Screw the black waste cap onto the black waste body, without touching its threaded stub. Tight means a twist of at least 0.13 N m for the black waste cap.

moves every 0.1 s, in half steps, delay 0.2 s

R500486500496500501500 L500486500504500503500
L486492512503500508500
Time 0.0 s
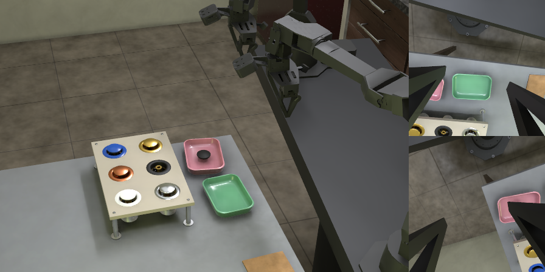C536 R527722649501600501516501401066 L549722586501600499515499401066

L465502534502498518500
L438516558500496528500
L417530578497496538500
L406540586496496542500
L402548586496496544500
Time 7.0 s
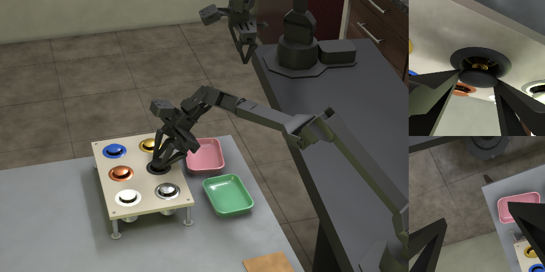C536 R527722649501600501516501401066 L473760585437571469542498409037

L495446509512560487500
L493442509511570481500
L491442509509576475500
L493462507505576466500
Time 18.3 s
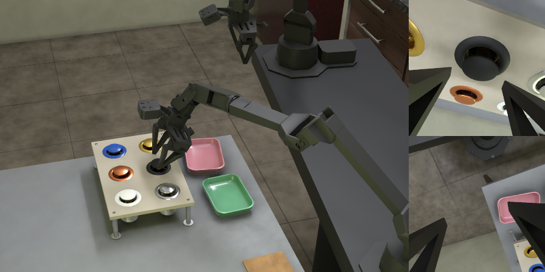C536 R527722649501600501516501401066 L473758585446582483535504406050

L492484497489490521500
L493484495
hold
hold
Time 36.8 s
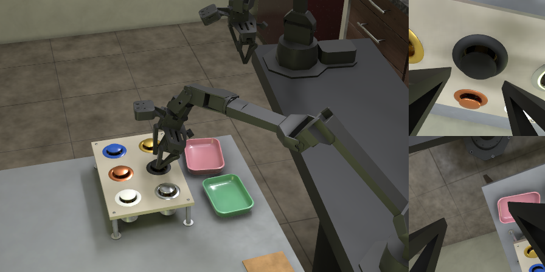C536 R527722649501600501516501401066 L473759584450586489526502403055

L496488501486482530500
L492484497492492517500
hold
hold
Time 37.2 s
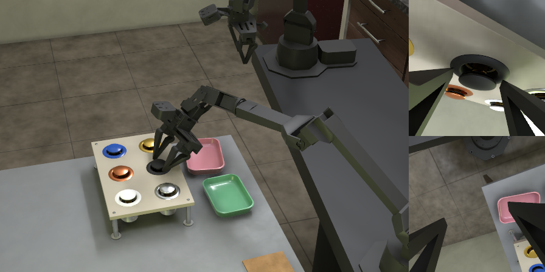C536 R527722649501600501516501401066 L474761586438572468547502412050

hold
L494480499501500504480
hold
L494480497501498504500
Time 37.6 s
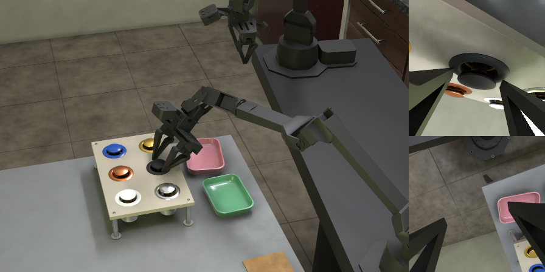C536 R527722649501600501516501401066 L474761585437570467548501412049

hold
L492470497507508495500
L486454498517526478490
L486446498522556459500
L486444498517588450500
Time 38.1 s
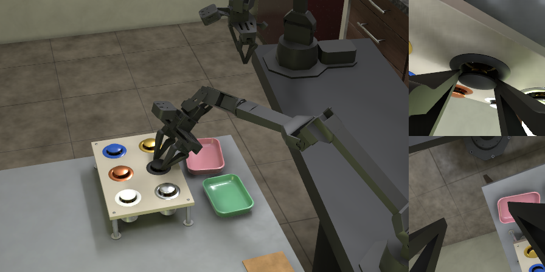C536 R527722649501600501516501401066 L474761586438572469546501411037

L486444498510616455500
L486442498502630470500
L488454498500636484500
L492476497501638494500
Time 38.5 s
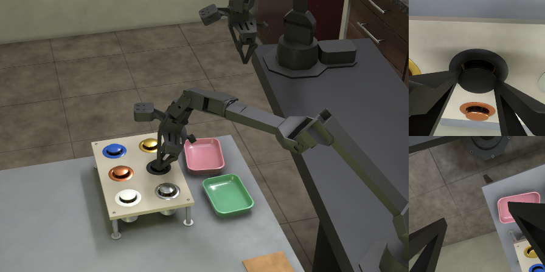C536 R527722649501600501516501401066 L474762585457590499493495400037

L495486495508638503500
L497488496521636509500
L497488496535620513500
L498488498547596512500
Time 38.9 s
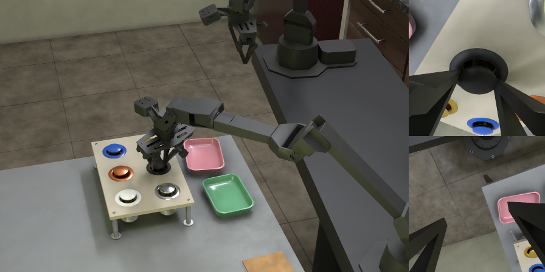C536 R527722649501600501516501401066 L474763585474593526420494440037

L496486497547564508508
hold
L492466499510502503521
L486436500489476509500
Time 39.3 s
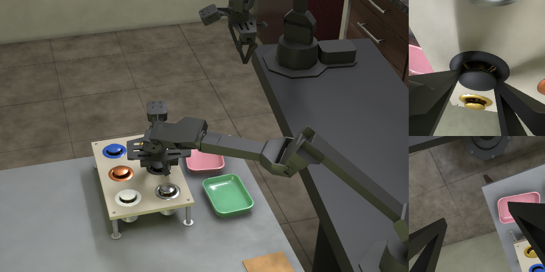C536 R527722649501600501516501401066 L475764585492583555400496491037

L485416508475446507500
L486400514469414506500
L488402515475384503500
L490416513488368500500
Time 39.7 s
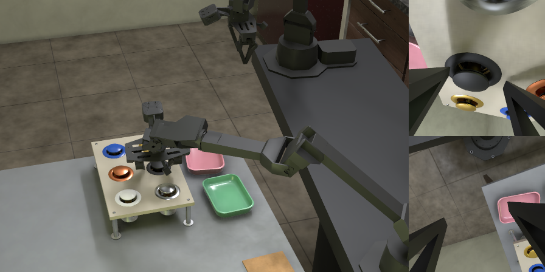C536 R527722649501600501516501401066 L473762584485587546404498473058

L493444505497362504500
L495472495505360507500
L493480493509360519500
L497478496509364536500
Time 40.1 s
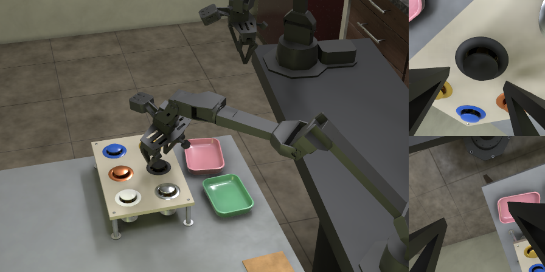C536 R527722649501600501516501401066 L473759586466593517451498413058

L498478500504382549497
L501488506492410557500
L503498506483440552493
L499500504481466540500
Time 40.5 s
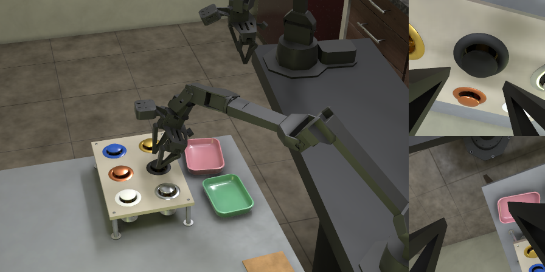C536 R527722649501600501516501401066 L473758584448585487529503404055

L496494497484484526500
hold
L491478495
hold
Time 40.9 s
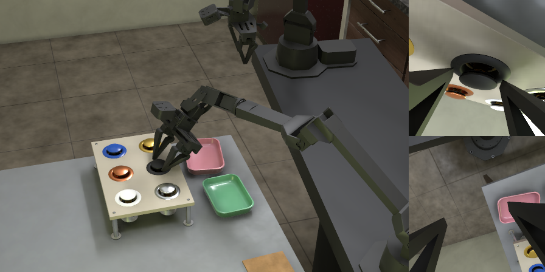C536 R527722649501600501516501401066 L474761586438571468547502412050

hold
L496484499501498504480
hold
hold
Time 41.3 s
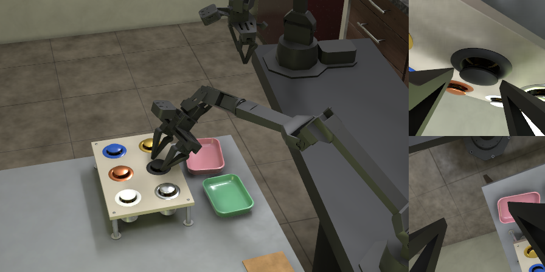C536 R527722649501600501516501401066 L473760585436570467547502412050

hold
L496476501507508495500
L494460501517522478500
L492452503521550461490
L492452501519578450500
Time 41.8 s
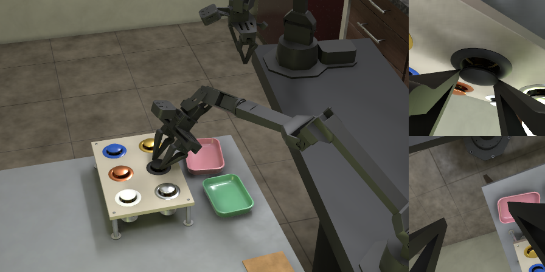C536 R527722649501600501516501401066 L473760585437571469546502411037

L492450503510602455500
L492450503503616466500
L494448501498622482500
L494448501499624494500
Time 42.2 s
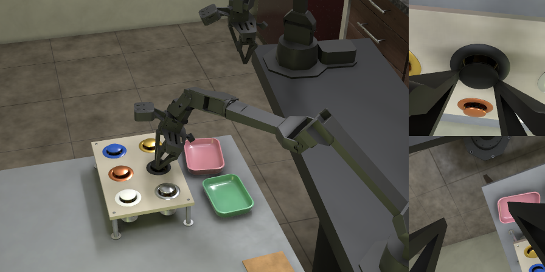C536 R527722649501600501516501401066 L473761585455589497500496400037

L496460499502626502500
L499480496507626505500
L499492494515616506500
L499494494523596507500
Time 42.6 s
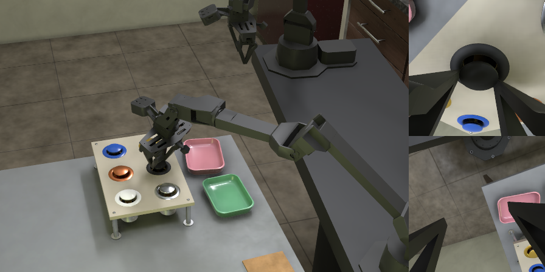C536 R527722649501600501516501401066 L473762586471593522430494429037

L499494492524566505508
L497492492518536504500
L493474493506504503521
L487444494495474507500
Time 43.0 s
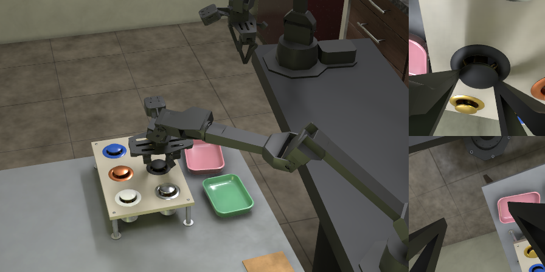C536 R527722649501600501516501401066 L474763586485589544403495476037

L484424502491442507500
L487408510489412507500
L492404515495390505500
L496418514503378504500
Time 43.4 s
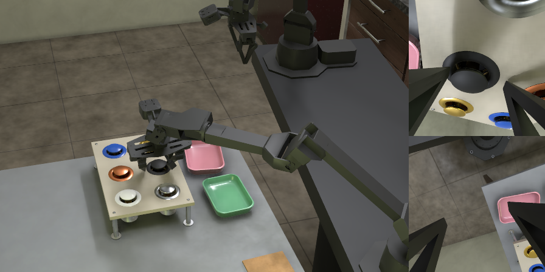C536 R527722649501600501516501401066 L473762584480591536410497457058

L495442505509374509500
L496470497509372511500
L497480496509376521500
L498478500507380537500
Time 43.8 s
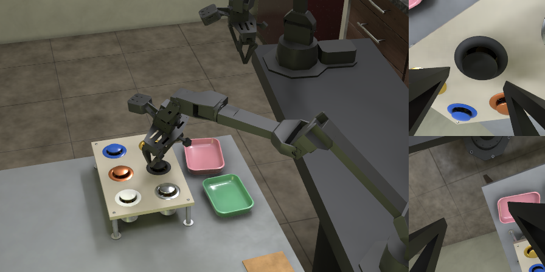C536 R527722649501600501516501401066 L473759585464592514462499408058

L500486502500394548497
L503496506489418553500
L505502505481446548495
L499496504483470538500
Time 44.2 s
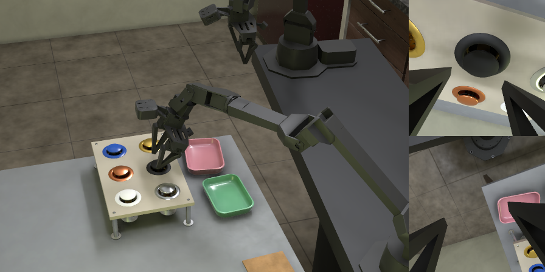C536 R527722649501600501516501401066 L473758585448584486531503405055

L494486501488486527500
hold
hold
L496484497
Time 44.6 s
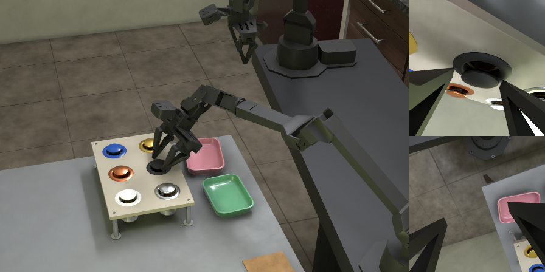C536 R527722649501600501516501401066 L474761586437571468548503412050

hold
hold
L498484500499500504480
hold
hold
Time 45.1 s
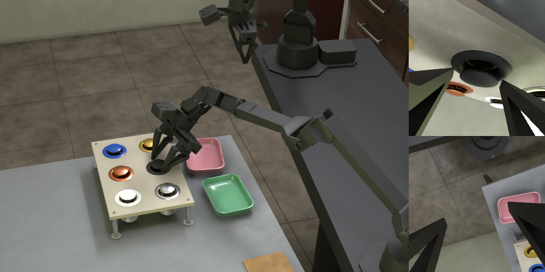C536 R527722649501600501516501401066 L473761585437570467548502412050

hold
L496474501507508493500
L492456501517524478500
L492448501521552461490
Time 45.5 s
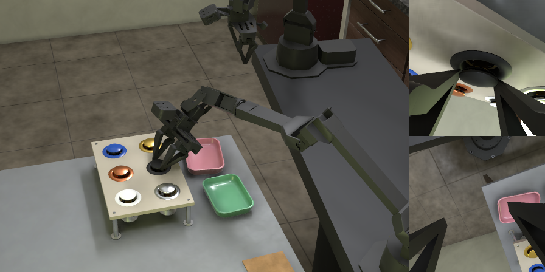C536 R527722649501600501516501401066 L473761585437570467548502412037

L490448501519582450500
L492448501510608453500
L492448501503622466500
L494460501499628480500
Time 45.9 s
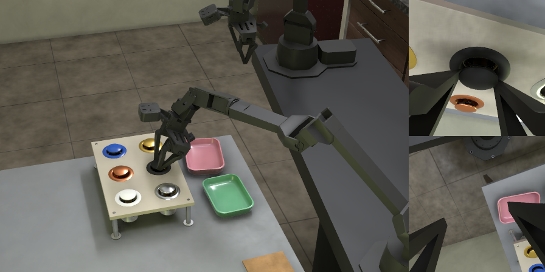C536 R527722649501600501516501401066 L473762585450586489516497401037

L498480498497630490500
L501492496503632496500
L503492496510632503500
L501492494521618509500
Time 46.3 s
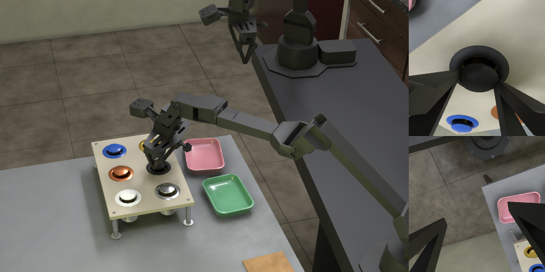C536 R527722649501600501516501401066 L473763586468593517441494420037

L501490494531598510500
L499490494531566506508
L497488494524536503500
L493470495508502503521
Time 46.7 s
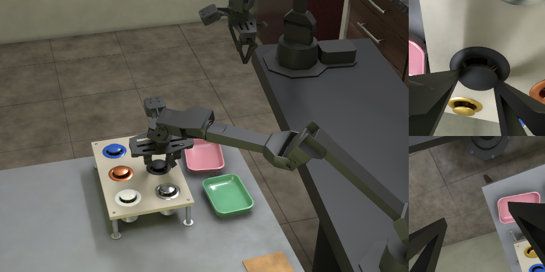C536 R527722649501600501516501401066 L474763586485589543403495476037

L486440498493474507500
L487420506485444506500
L488406513481412506500
L490406515487386504500
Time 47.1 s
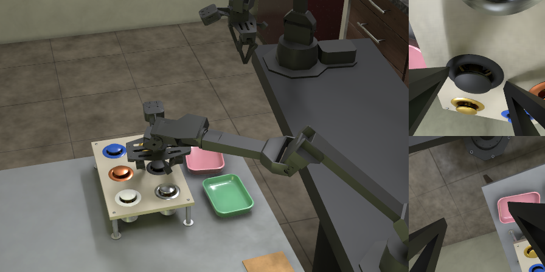C536 R527722649501600501516501401066 L474764584486588545403498475059

L492418511497372504500
L495444505505368507500
L497472496509366509500
L497480492509366521500
